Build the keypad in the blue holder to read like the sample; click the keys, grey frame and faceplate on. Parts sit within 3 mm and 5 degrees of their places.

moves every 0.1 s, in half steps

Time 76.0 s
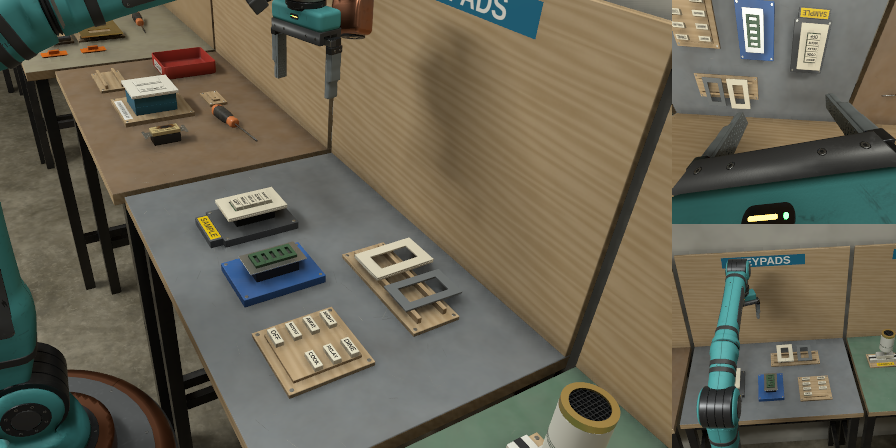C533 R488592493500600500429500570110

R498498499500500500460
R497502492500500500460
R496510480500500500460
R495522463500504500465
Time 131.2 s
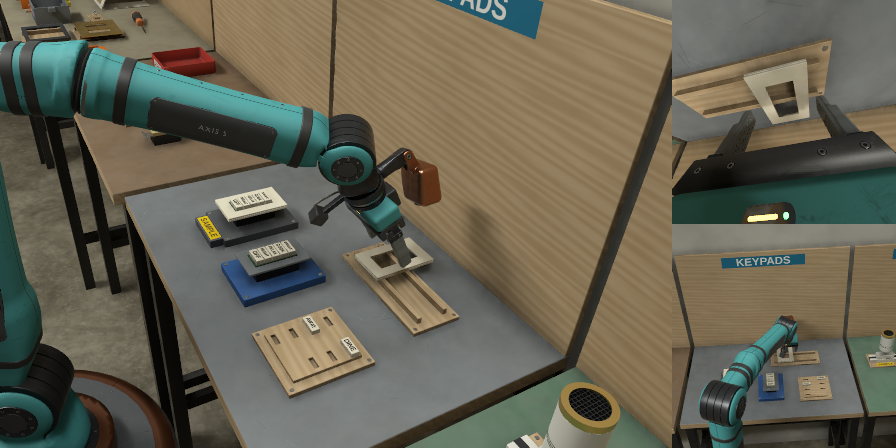C533 R527655466537590521451500587086

hold
hold
hold
hold
R498510499
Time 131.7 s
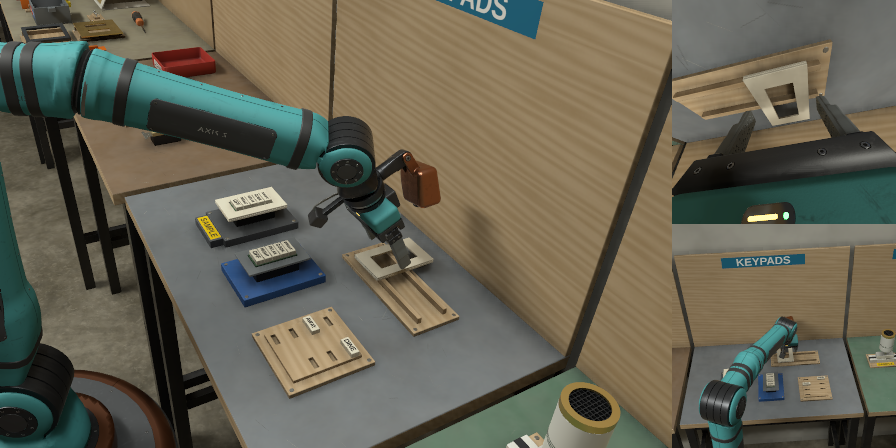C533 R526656466537590521451500587086

R498522499
R498532499
R497530501
R497524501
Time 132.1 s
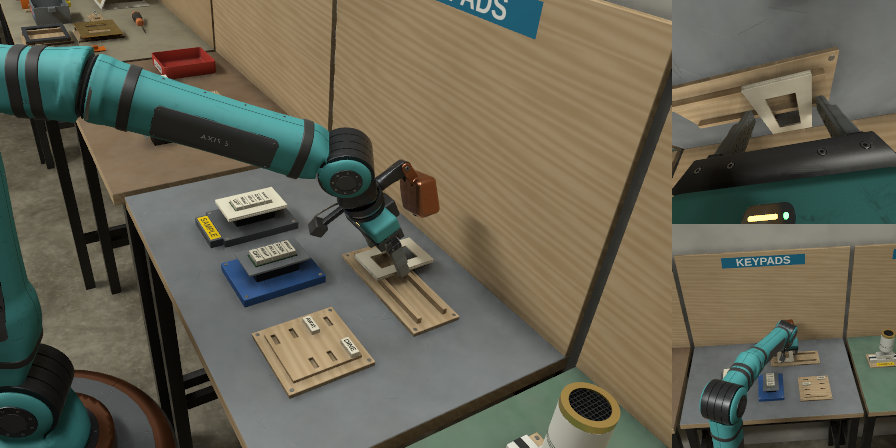C533 R527661466537590521451500587086

R497516501
hold
hold
hold
R498498499500500500478
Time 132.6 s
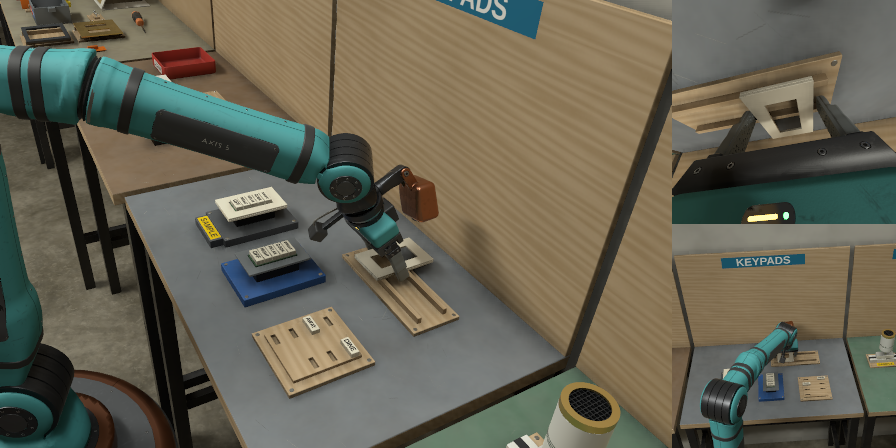C533 R527662467537590521451500587086

hold
hold
hold
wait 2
R496482500
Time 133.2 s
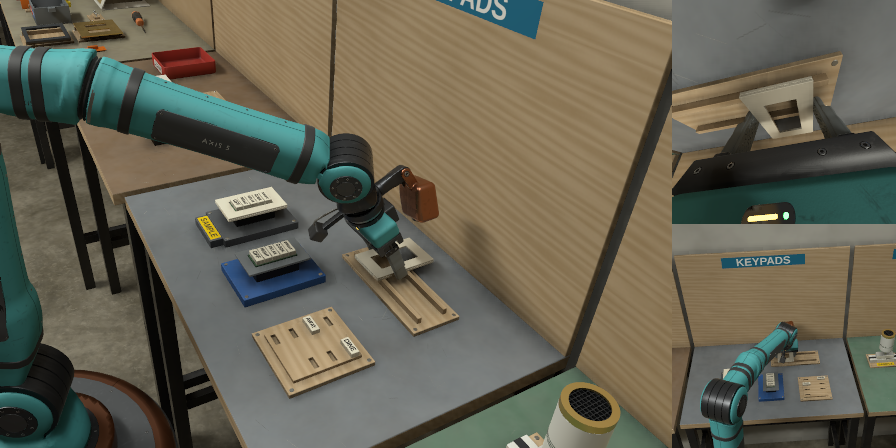C533 R527662466537590521451500587074

R496464500
R486440498
R471424496
R433428492
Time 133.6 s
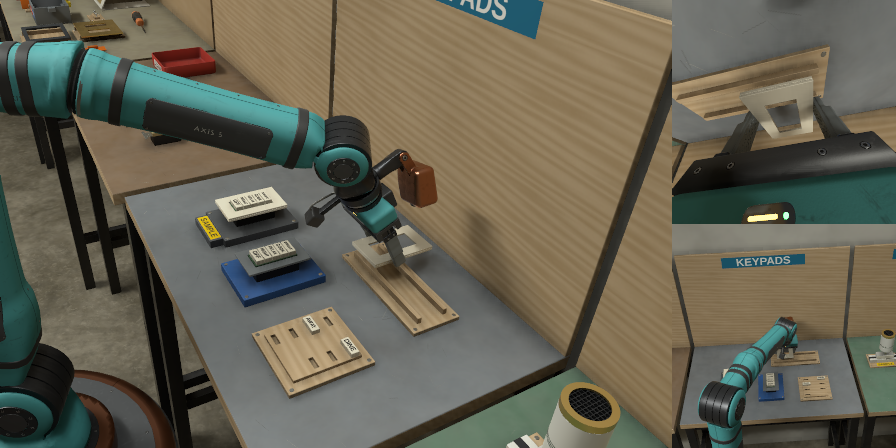C533 R524653466537590521451500587074

R398442486
R370466482500502500500
R359482481
R354494482
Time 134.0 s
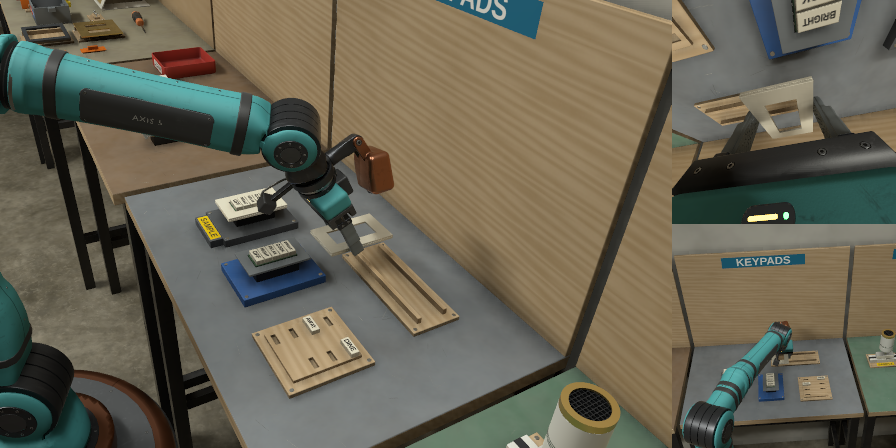C533 R504648463538590520452500588074

R357498481499502502500
R363500481
R376502483
R397504486
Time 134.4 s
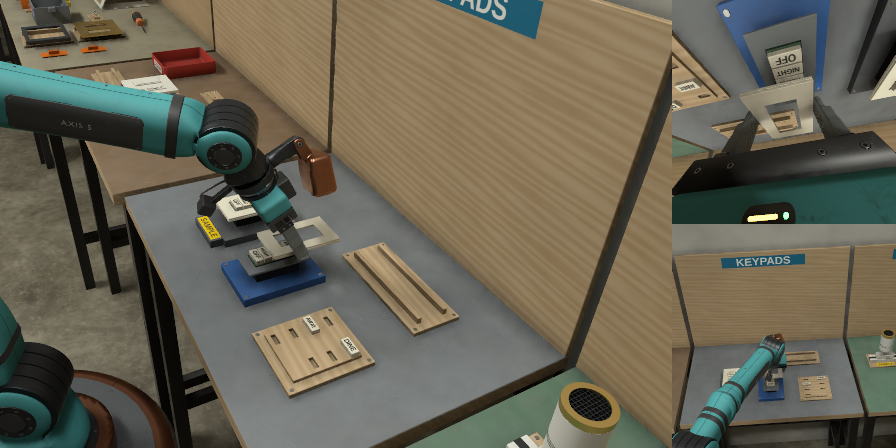C533 R482648460538590520453500588074

R419508489
R448512494
R473518496
R490516498
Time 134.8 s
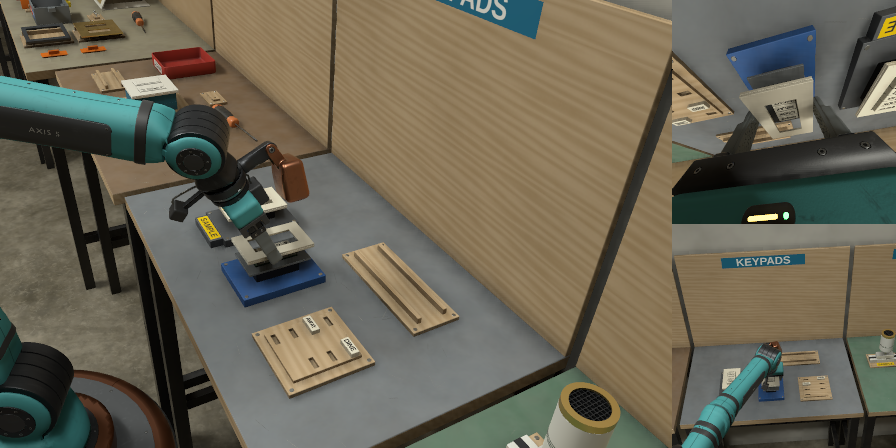C533 R474651459537591520453500588074

R496512498
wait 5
R499498497
hold
hold
R501498498
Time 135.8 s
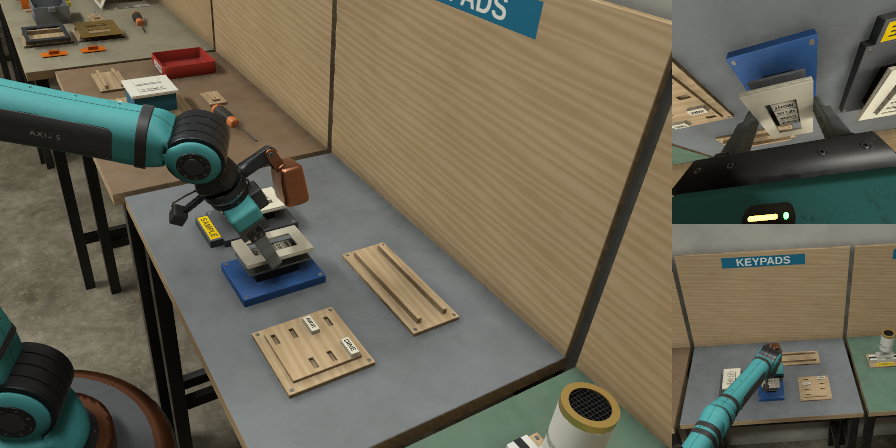C533 R473652459537591520453500588074

hold
hold
R498498499
R498500499
R498508499502500501500
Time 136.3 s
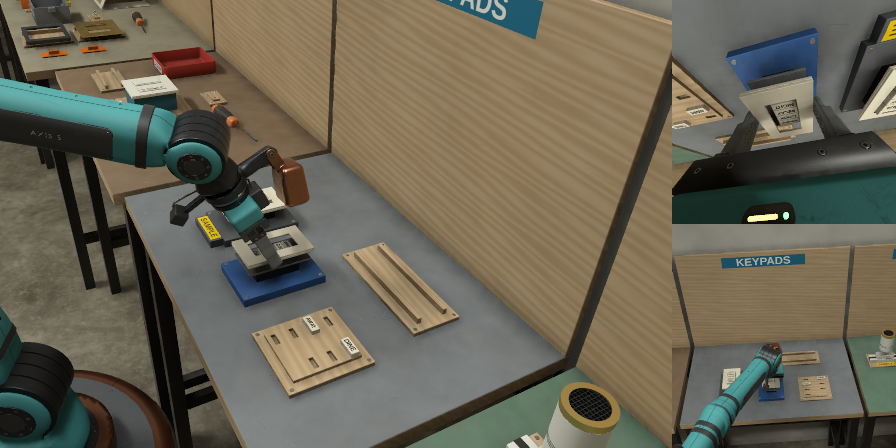C533 R474652459537591520453500588074

R498516499
R498518499503502503500
R501514498503502503500
R501510498503500503500
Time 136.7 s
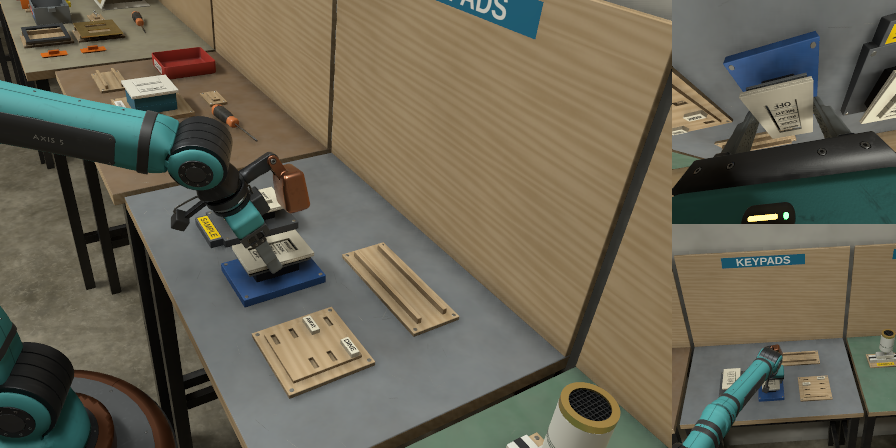C533 R474655459536591521453498588074

R498506499
R496504500
R491502500
R494502499499500497500
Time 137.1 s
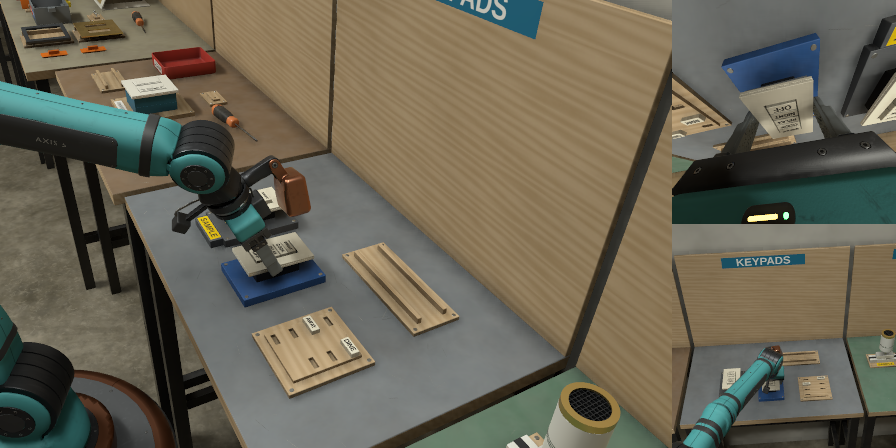C533 R473656459535591521453497588074

R496502498
R499502497498500495500
R501502498498500495500
hold
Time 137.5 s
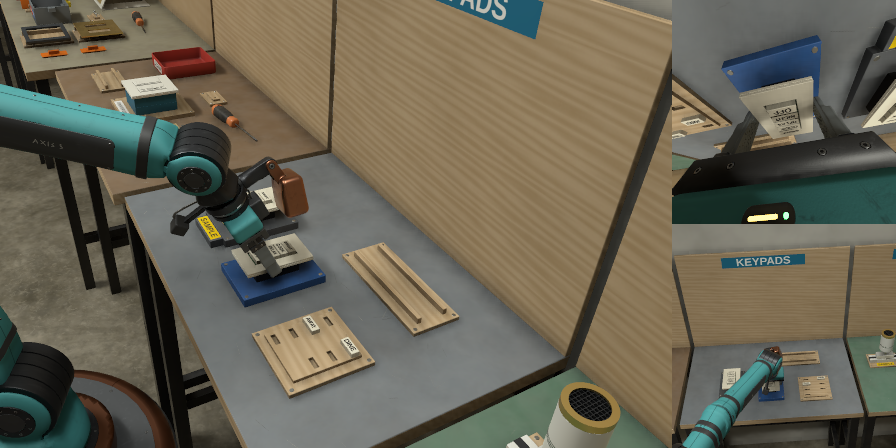C533 R473657459537590521453499588074

hold
hold
R500506500
R500512500
R500520500
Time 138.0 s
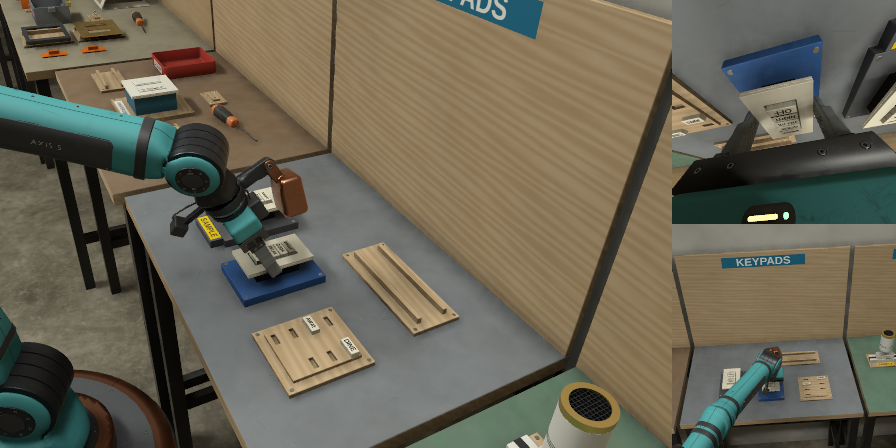C533 R473657459539590521453500588074

R500526500
R501530498
R501534498
hold
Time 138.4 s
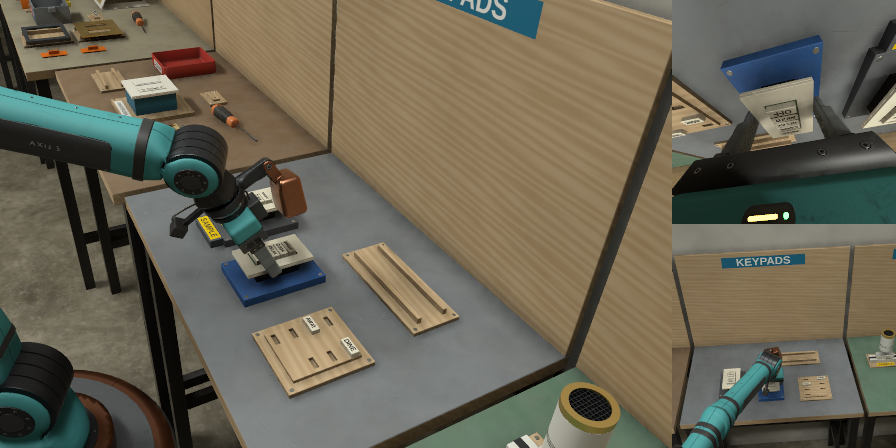C533 R473657459539590521453500588074

hold
R501524498
R499514497
R499504497
R499498497
R499496497
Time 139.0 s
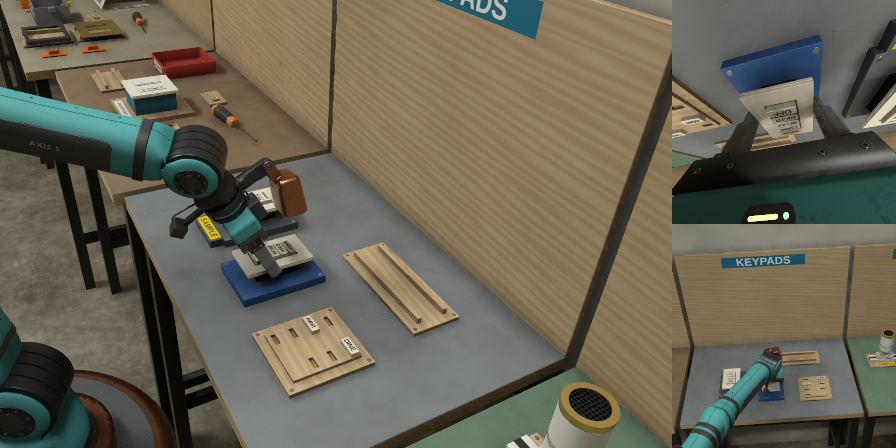C533 R473657459539590521453500588074

R499494497
hold
hold
R499496497
R499498497498500504512
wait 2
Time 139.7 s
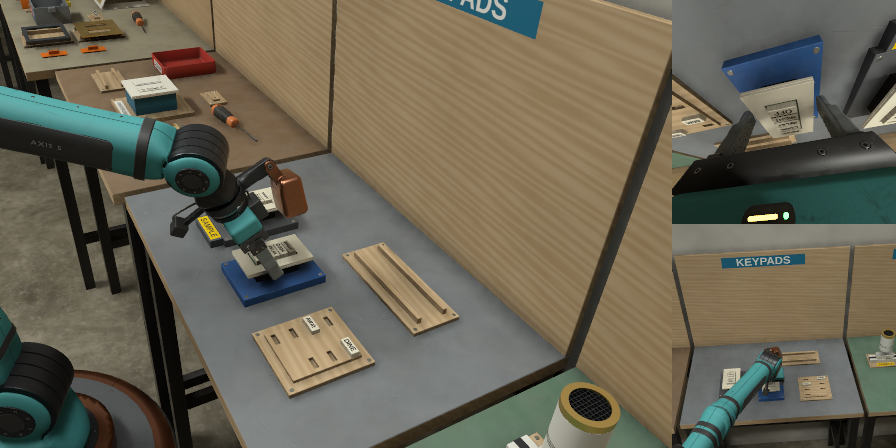C533 R474657459538590520453500588086

hold
hold
R498486499
R498472499
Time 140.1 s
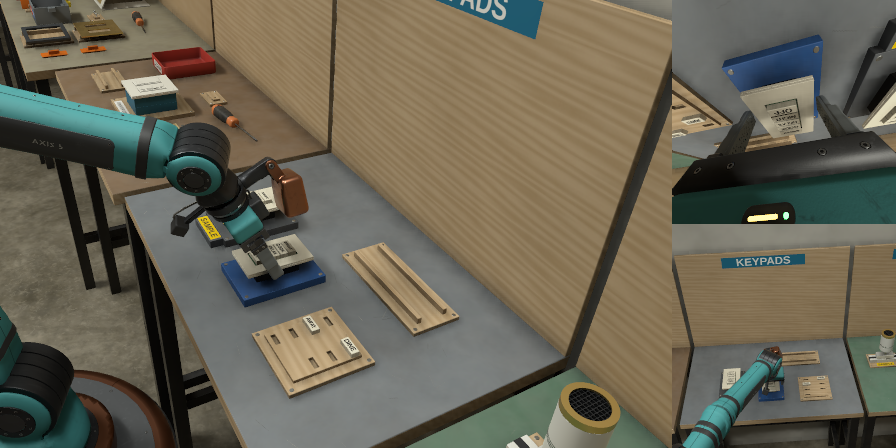C533 R474656459538590520453500588086

R496450498
R493432497
R479416488
R461406480
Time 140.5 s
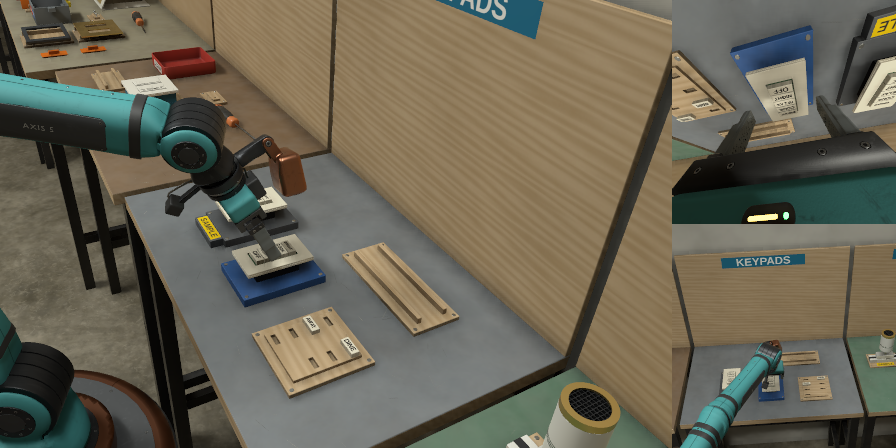C533 R472645458538590520453500588086

R445410471
R436420466
R440436468
R449448472
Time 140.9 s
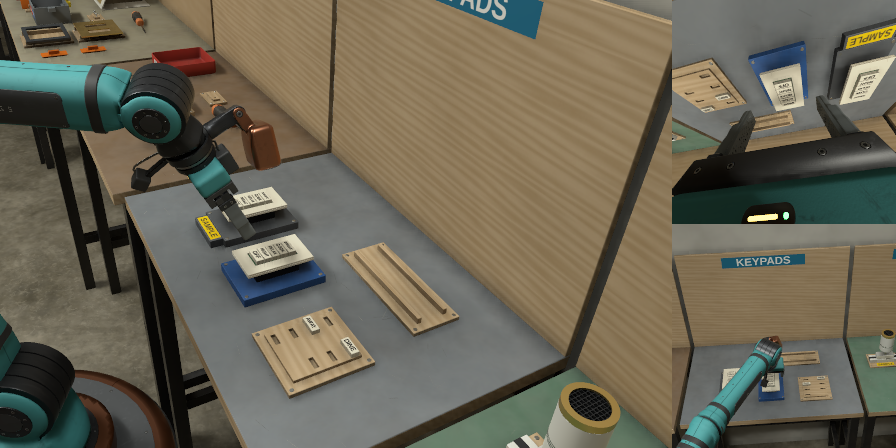C533 R462632453538590520453500588086

R462464478
R474474486
R484486491
hold
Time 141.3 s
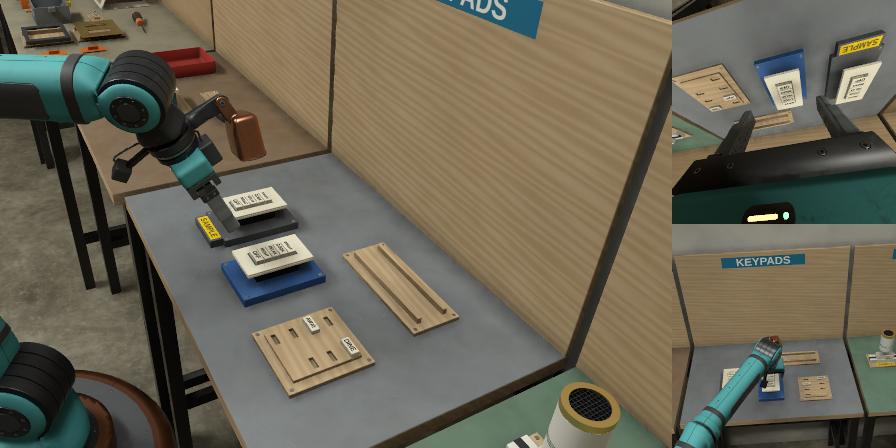C533 R458628451538590520453500588086

hold
R501498498
hold
hold
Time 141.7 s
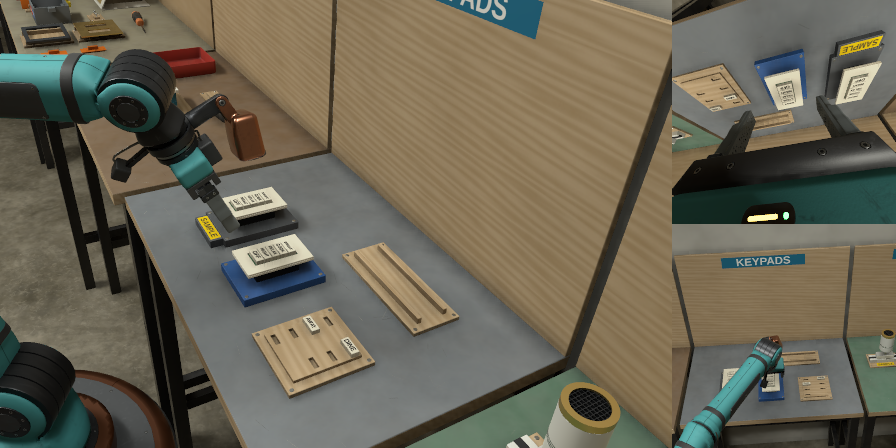C533 R458628451538590520453500588086

hold
hold
hold
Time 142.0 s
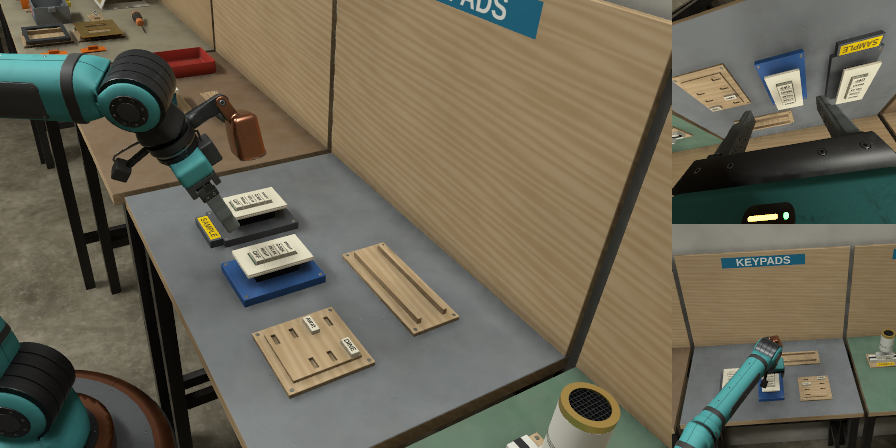C533 R458628451538590520453500588086

R501500498
hold
hold
hold
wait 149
done
